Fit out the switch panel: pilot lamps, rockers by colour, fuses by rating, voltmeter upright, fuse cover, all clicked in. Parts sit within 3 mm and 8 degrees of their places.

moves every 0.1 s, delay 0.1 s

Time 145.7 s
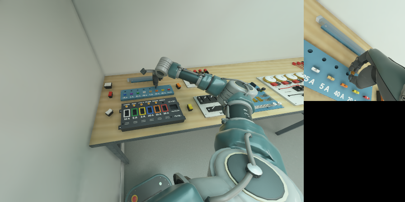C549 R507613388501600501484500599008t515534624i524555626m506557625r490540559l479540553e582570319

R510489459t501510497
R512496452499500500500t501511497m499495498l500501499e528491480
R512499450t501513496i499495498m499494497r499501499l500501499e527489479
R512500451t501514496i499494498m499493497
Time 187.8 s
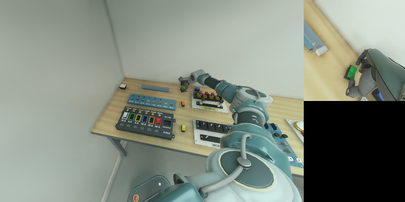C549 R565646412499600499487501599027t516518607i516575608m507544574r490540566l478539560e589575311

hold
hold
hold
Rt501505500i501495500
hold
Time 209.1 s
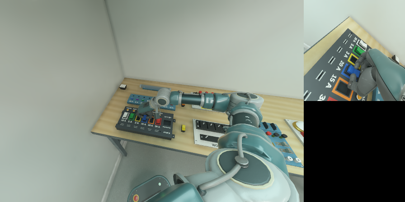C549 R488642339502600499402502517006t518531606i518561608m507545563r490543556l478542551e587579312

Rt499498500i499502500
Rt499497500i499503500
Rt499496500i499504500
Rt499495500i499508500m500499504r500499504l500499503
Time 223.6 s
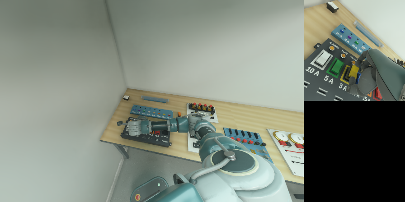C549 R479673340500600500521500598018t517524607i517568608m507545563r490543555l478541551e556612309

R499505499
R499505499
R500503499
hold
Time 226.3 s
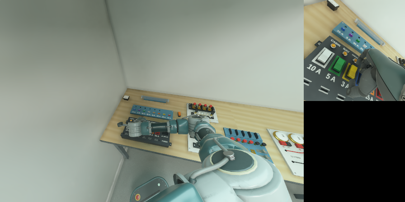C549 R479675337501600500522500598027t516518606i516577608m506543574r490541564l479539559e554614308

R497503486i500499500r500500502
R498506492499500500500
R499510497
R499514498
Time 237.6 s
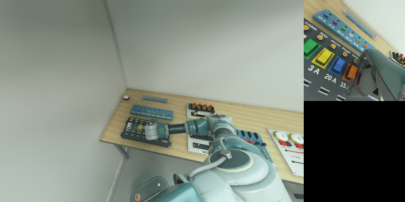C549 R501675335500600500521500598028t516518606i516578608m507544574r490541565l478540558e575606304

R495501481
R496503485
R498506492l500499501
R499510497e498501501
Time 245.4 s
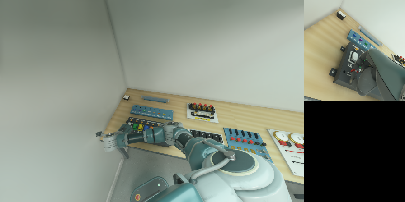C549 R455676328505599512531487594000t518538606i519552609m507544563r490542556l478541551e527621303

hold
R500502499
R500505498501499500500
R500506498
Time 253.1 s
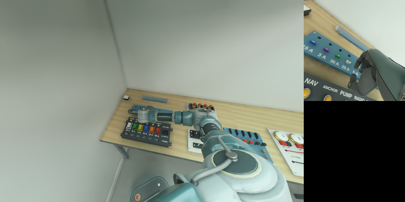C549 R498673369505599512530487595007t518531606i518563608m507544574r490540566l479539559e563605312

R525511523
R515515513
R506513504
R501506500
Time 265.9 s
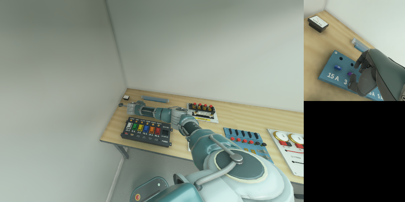C549 R474680383504599512530488595007t518531606i518563608m506543574r490540566l479539559e534609315

hold
hold
R499506498500501499500
R499511498
R499512498
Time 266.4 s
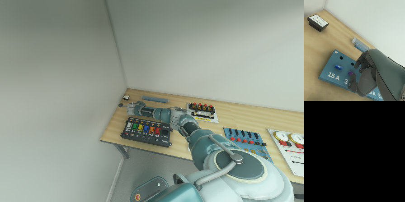C549 R473682382504599511530488594007t518531606i518563608m506543574r490540566l479539559e533609315

R500509499500500500500
hold
R500501499
hold
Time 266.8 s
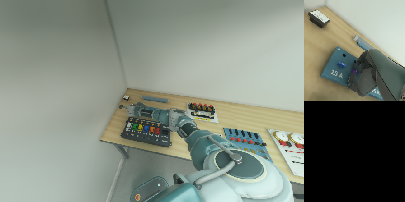C549 R473685383504599511530488595007t518531606i518563608m506543574r490540566l479539559e532610314

hold
Rt500505501i501495500
hold
Rt500504500i501494499
Ri500494500
Ri500495500
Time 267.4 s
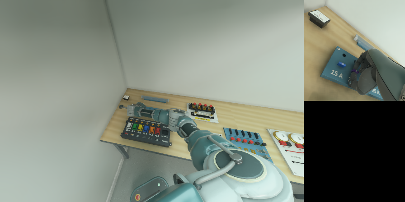C549 R474685383504599511530488595000t518536606i519558608m506543574r490540566l479539559e531610314

Rt500501500i500495500
Rt500502500i501495499
Rt500503500
Rt500503498i501496497
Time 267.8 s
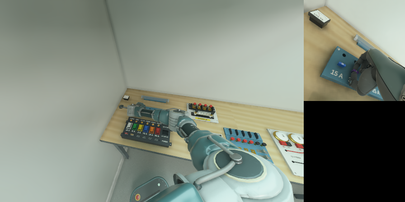C549 R474685382504599511530488595000t518537606i519554608m506543574r490540566l479539559e531610314

Rt501512493i502488492m500500498r500501498l500500498
Rt503519487i504482485m500500497r500500497
Rt504521485i505480483l500500497
R499495498t504522485i505479483m500500497r500500497
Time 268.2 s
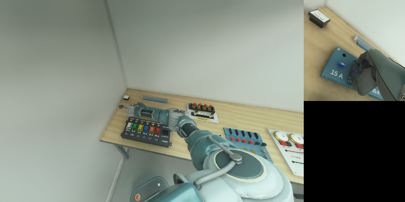C549 R474685382504599511530488595000t518538606i520552608m506543572r490540564l479540558e532610314

R500489498m500500497r500500497l501500498
R500482496t504522484m500500497r500500497l501501498e508493506
R500476493m500500497r500500497l500501498
R501476483
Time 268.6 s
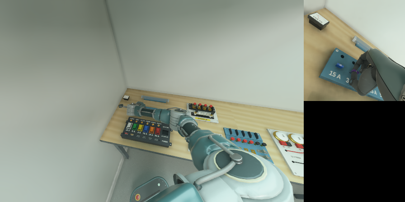C549 R474681382504599511530488595000t517538606i519552608m506543568r491540561l479540555e534609315

R501480469m500500497r500501497l500500498
R502487456
R502494448m500501497l500501498e517508492
R502499444r499501499e514509490
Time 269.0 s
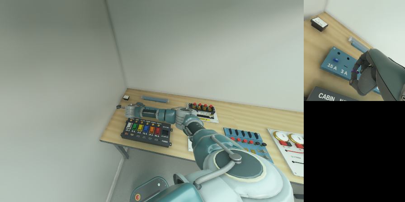C549 R474672371504599512530487594000t517538606i519552608m506543565r491541558l479540553e541609315

R502501444e511511489
R502501443500501500500e508512487
R502501444m500501499r500501499l500500499e506513486
R502501445e503513486
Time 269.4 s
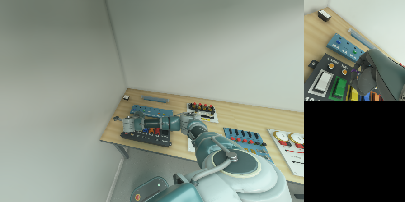C549 R475672345504599513531487594000t517538606i519552608m506544563r490541557l478541552e547615309

R502503449500500499500e501513486
R501506459e499511487
R500511472e498509490
R500511485500500500500
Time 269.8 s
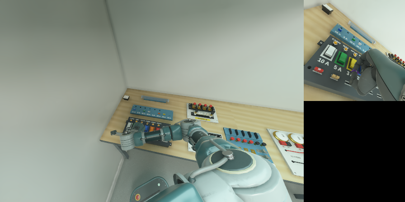C549 R476674328505599513531486594000t517538606i519552608m506545562r490542556l478541551e547619305

hold
R500501498
hold
hold
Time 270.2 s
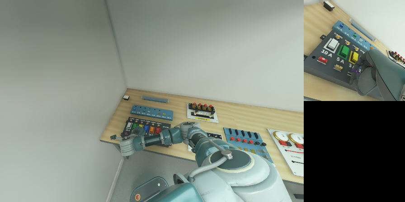C549 R476676324505599513531486594000t517538606i519552608m506545562r490542556l478541551e547621303

R499502499
R499504499500501499500
R500506499
R500505499
R499505499
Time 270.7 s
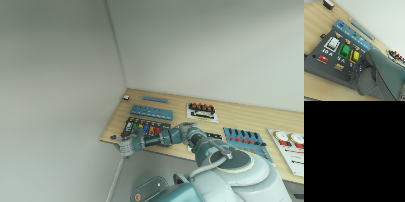C549 R476678324506599513531486594000t517538606i519552608m506545562r490542556l478541551e546621302

R500506499
R501507499
R502508500
R500508500
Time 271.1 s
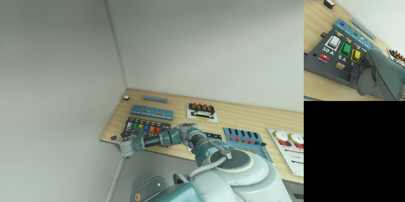C549 R476680325506599513531486594000t517538606i519553608m506545562r490542556l478541551e546622302

R498507501
R499507501
R501508500
R500509501
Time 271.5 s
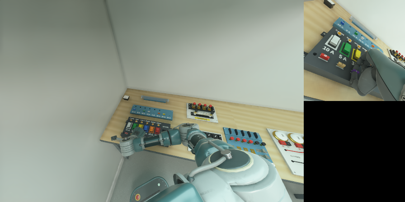C548 R476681325505599513531486594000t517538605i519552608m506545562r490542556l478541551e545622302

R498509501
R499509501
R501509500
R500510501
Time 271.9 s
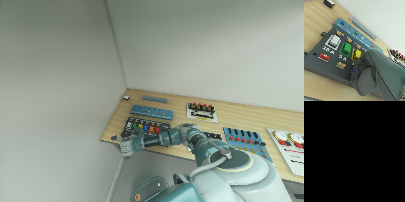C548 R475681326505599513531486594000t517538605i519552608m506545562r490542556l478541551e545622302

R499509501
R499505500
R499500499
hold
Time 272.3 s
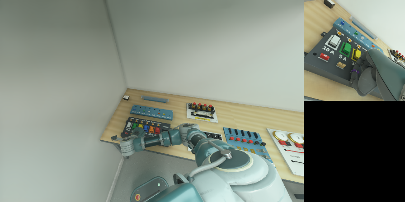C549 R476681325505599513531486594000t517538605i519552608m506545562r490542556l478541551e546622302

R499500499
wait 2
Rt502512493i503488492
Rt500500499i500499500
Rt500499500i500501500
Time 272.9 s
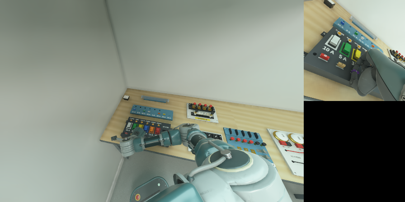C549 R476680324506599513531486594000t517537606i519552608m506545562r490542556l478541551e546622301

Rt500498500i500502500
Rt500497500i500503500
Rt500497500i499503500
Rt501494501i499508500m500499504r500500503l500500502
Rt501494502i499506500m500498507r500499504l500499503
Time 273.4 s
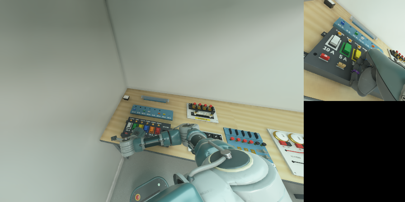C549 R476680324506599513531486594000t517535605i519555608m506545562r490542556l478541551e546622301

Rt501494502m500499508r500497505l501498506
Rt501495502m500499507r500499506
R500496499m500500505l500500503
R500487499m500500502r500501503l500500502e501495506
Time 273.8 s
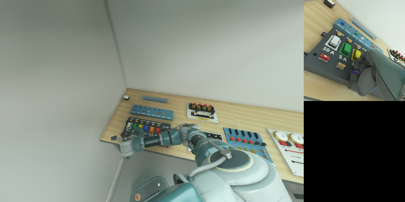C549 R476680325506599513531486594007t518531605i518561608m506543571r490540562l479539556e546622301

R500485499t500500501m500501502r500500502l500500502
R500491499t499504500
Rt499505500r500500501
Rm500500501
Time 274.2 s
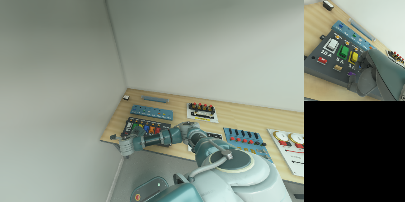C549 R476676324506599513531486594009t518529607i518561608m506544574r490540565l478540559e546621303

hold
Rt500503500i501495500
Rt500503500
Rt500503500i500495500
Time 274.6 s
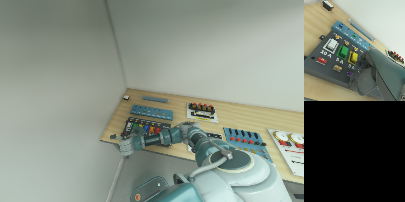C549 R476676324506599513531486594004t517533607i518560608m506543574r490541566l478540559e546621303

Rt500503499i500495499
Ri500495499
Rt500502500i501495500
Rt500502500
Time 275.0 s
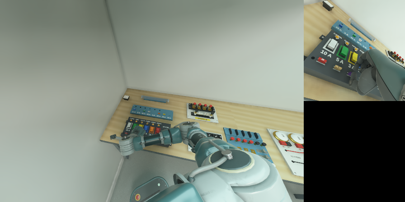C549 R476676324506599513531486594000t517537606i519554608m506543574r490541566l478540559e546621303

Rt500503500
Rt500504500
R500500498499498501500t500505500
R500503497t500501498i500498498
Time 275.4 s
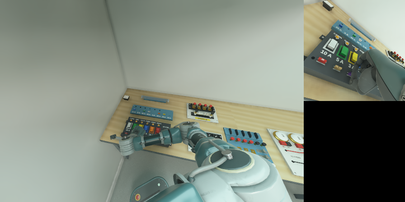C549 R476676324505599512530487594000t517540607i519552609m506544574r490541566l478540559e547620303

R500506498t500502498i500497498m500500497r500500498l501500499
R499509499t501502498r500500497l501500498
R499511499m500500497l500500497
R500512499t501504499i501496499m500500497r500500497
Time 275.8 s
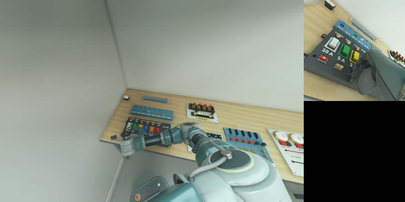C549 R476678325504599512530487594000t517540605i519551606m506544572r490540563l479540557e547621303

Rt502508497i501492497m500500497l500500498
Rt502511495i502489495m500500497r500500497l501501498
Rm500500497r500500497l501501498
Rt503511496m500500497l500501498
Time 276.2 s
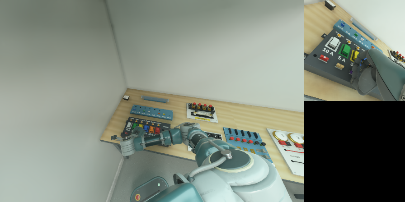C548 R475678325504599513530487595000t516541604i521550605m506544568r490540560l479540555e547621303

R502506499t503509496i500492496m500500499l500500499
R502500499t503502500i500501500m500500503r500500502l500500502
R504493501t502493503i498509502m500500506r499501505l501498503
R508487505t501490503i497513502m500500506r500500506l501498504
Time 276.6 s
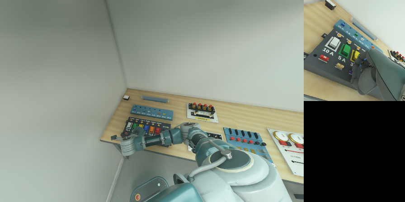C549 R476678324505599512530487595000t517540605i521551606m506544568r490540560l479540555e547621302

R516485513m500500505e517487510
R525490522t500495500m500500502r500500502l500500502e527483511
R533495531m500500501r500500501e534480509
R538499535l500500501e537479506
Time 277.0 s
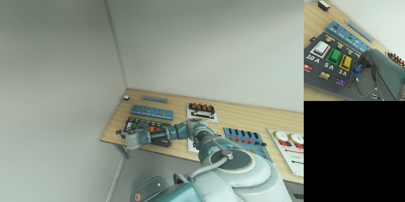C549 R486673334505599512530487595007t517531607i518563608m506543574r490541565l479539558e558615306

R539499536r500500501l500500501e536478505
R539500536e534478503
R539499536e531478502
R539499536e529478500
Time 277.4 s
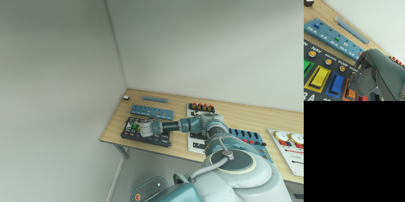C549 R503673349505599512530487595007t517531606i518563608m506543574r490541566l479539559e572605308

R539500536e526479499
R539500537e523479499
R537502535e518483499
R534506531e513488498
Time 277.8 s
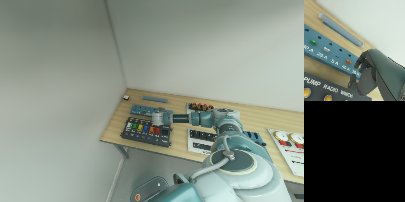C549 R517673363505599512530487595007t517531606i518563608m506544574r490541566l479539559e579599307

R525511522e507495498
R515515513e501501499
R505514504
R501507500
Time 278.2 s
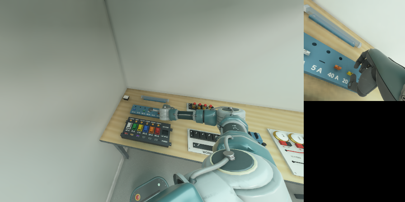C549 R526678372504599512530487595007t517531606i518563608m506544574r490541566l479539559e582596307

hold
hold
R500505500
R500510500
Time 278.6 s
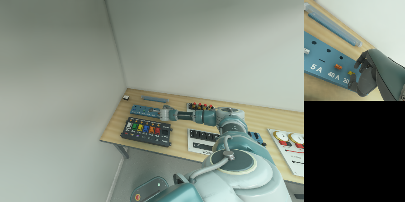C549 R527680372504599512530487595007t517531606i518563608m506544574r490541566l479539559e582597307

R500511500
R500508499
R500505499
hold
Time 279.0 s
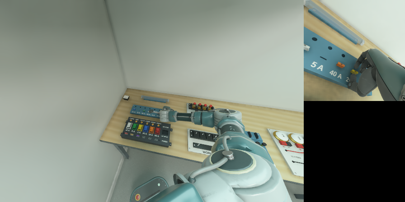C549 R527684372504599512530487595007t517531606i518563608m506544574r490541566l479539559e580599306

hold
Rt500503500i500497500
Rt500505500i500495500
hold
Ri501495500
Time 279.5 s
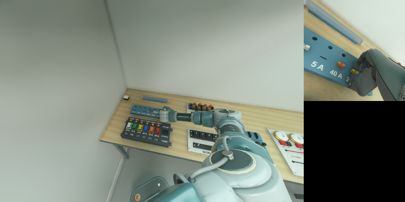C549 R527684373504599512530487595004t517533606i518561608m506543574r490541566l479539559e580599306

Ri501495500
Rt500501501i501495500
Rt500502500i500495499
Rt500503500
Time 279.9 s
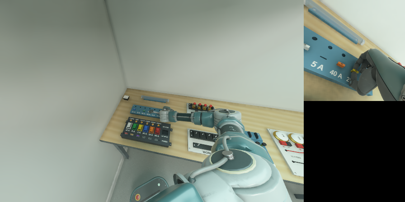C549 R527684373504599512530487595000t517536606i519555608m506543574r490541566l479539559e580599306

Rt501502498i501496497
Rt502511493i503488492m500500498r500500497l500501498
Rt503519487i504482486m500500497l501500497
Rt503521485i505480484m500500497r500500497l501500497
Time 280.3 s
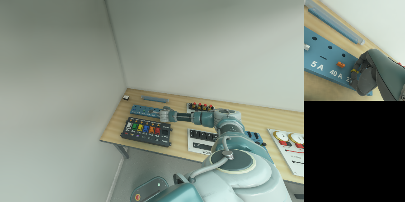C549 R527684372504599512530487595000t518537606i519552607m507543573r490541565l479539558e580599306

R499498498t503523485i505479484m500500497r500500497l501501498
R499492498t503523484m500500497l501500498
R499485498i505479483m500500497r500500497l500500498
R496477494m500500497r500500497l500500498
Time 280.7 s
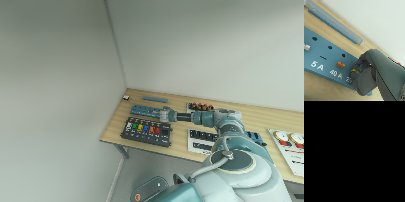C549 R527682372504599512530487595000t517538606i519552608m507544569r490541561l479540555e582598306

R491474488
R481479476m500500497r500501497l500501498e501496502
R472487465e494504502
R465494457m500500497l500501498e488513500
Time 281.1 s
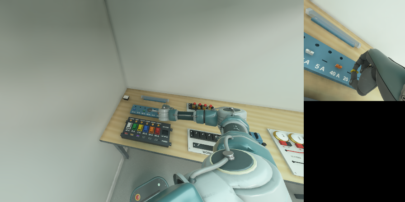C549 R521673365504599512530487595000t517538606i519552608m507544566r491541558l479540553e582597307

R464498454m500501498r499501498e483518499
R463499453e479521498
R463499454e476523498
R463500454500501500500e473524497
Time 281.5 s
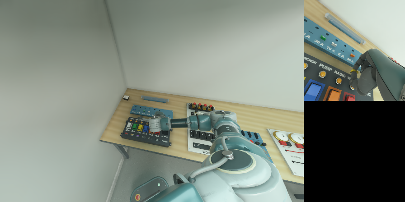C549 R509672349505599513530487595000t517538606i519552608m507544563r490542556l479541551e576603306

R464500454e470524496
R465501456
R469503459500500499500
R477507470
